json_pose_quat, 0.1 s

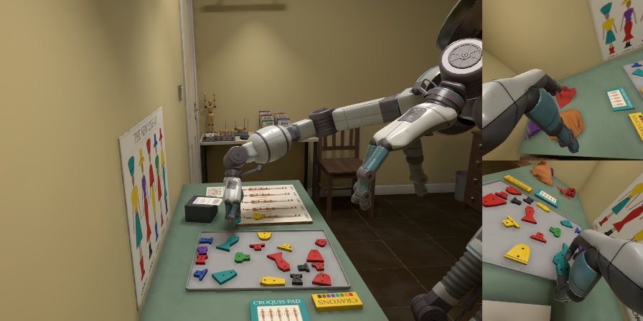R 804 -219 53, 1 3 -100, 23 97 3, 24, tips 24 28 133, 25 89 135, 9 56 79. L 498 416 403, 3 1 -100, -94 -35 -3, 119, tips 22 14 152, 30 -130 154, 6 -130 154. Base. Camera 783 1053 645, -1 -96 -26, -100 1 -2
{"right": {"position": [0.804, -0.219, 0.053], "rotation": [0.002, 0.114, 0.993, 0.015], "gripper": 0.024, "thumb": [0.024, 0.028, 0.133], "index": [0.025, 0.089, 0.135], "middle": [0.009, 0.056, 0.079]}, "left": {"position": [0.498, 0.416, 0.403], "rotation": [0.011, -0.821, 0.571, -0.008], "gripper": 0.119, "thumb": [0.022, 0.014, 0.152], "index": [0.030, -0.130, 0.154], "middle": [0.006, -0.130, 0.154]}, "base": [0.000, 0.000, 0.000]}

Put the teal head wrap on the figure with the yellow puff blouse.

{"right": {"position": [0.792, -0.277, 0.052], "rotation": [-0.001, 0.179, 0.984, 0.016], "gripper": 0.009, "thumb": [0.024, 0.034, 0.132], "index": [0.026, 0.084, 0.134]}, "left": {"rotation": [0.011, -0.821, 0.571, -0.007]}}
